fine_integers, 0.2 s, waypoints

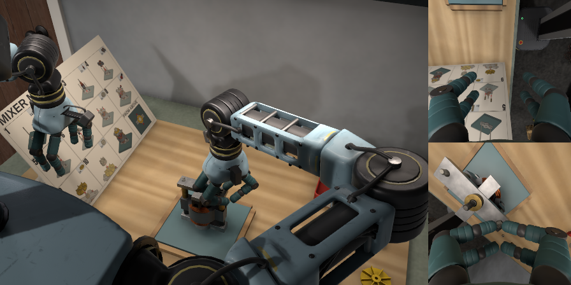R 440 -138 142, 0 0 -100, 70 -71 0, 6, tips 19 -11 108, 19 11 108, -19 9 108, -19 -9 108. L 391 193 215, 1 0 -100, -100 6 -1, 74, tips 18 45 131, 19 -45 131, -19 -45 131, -19 45 131. Base. Camera -116 -324 780, 72 27 -64, 34 -94 -1
44035,-13772,14190,-29063,-11907,-28,569,1857,-1131,10827,1857,1058,10789,-1857,891,10811,-1857,-894,10813,39126,19340,21493,-21582,22816,-118,7420,1841,4519,13096,1857,-4521,13100,-1857,-4502,13097,-1857,4512,13104,0,0,0

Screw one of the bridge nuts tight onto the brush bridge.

44998,-14292,14132,-23953,-20298,-6,844,1857,-1239,10835,1857,1275,10819,-1857,1092,10807,-1857,-1095,10809,39133,19332,21493,-21581,22816,-116,7459,1820,4558,13054,1857,-4549,13096,-1857,-4503,13091,-1857,4511,13107,-16,-21,1
